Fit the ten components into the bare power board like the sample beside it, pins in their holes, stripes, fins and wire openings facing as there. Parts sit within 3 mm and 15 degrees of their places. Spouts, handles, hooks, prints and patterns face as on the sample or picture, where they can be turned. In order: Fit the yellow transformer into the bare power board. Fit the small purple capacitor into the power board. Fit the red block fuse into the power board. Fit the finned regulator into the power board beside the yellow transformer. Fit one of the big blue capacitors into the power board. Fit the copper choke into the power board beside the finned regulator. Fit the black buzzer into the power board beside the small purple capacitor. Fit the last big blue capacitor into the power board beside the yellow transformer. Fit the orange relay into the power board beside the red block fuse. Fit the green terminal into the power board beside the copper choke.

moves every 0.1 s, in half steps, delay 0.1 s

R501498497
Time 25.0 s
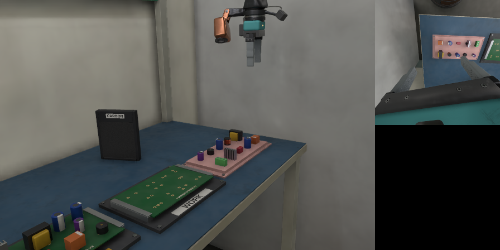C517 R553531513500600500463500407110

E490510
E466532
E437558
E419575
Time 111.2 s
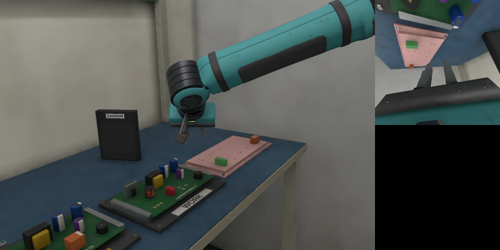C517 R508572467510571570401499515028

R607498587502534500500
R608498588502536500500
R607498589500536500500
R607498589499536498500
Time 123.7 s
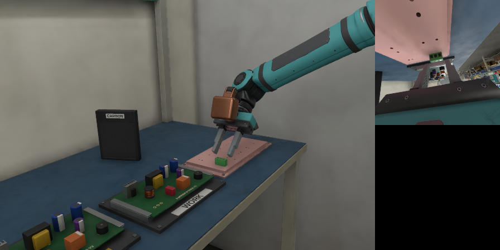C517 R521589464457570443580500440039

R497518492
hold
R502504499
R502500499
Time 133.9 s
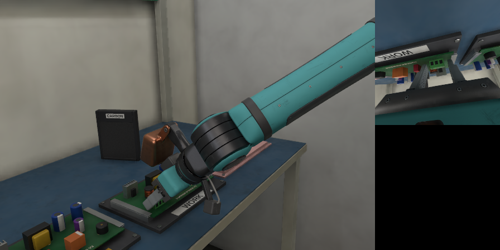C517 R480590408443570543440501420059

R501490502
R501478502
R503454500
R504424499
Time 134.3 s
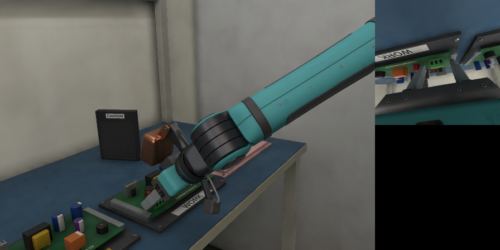C517 R480589408443570543440501420059

R517406492
R535400476
R554410465
R560430457
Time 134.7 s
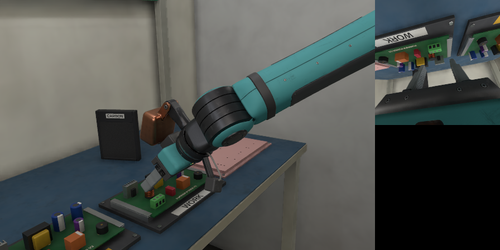C517 R483575406443570543440501420059

R556452461
R543470470
R528484481
hold
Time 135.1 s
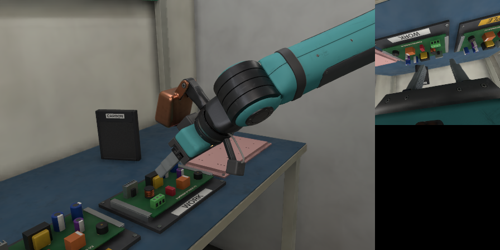C517 R491567400443570543440501420059

R508496497
hold
hold
hold
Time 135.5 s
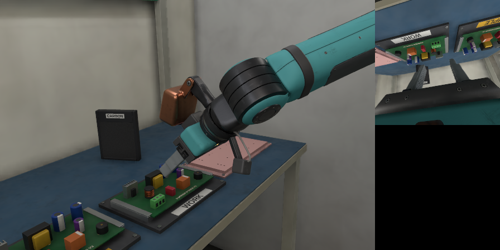C517 R492567399443570543440501420059

hold
hold
hold
hold
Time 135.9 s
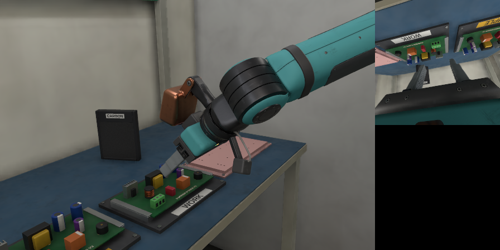C517 R492567399443570543440501420059

hold
hold
hold
hold
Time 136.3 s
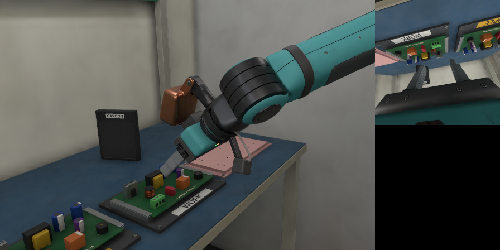C517 R492567399443570543440501420059

done
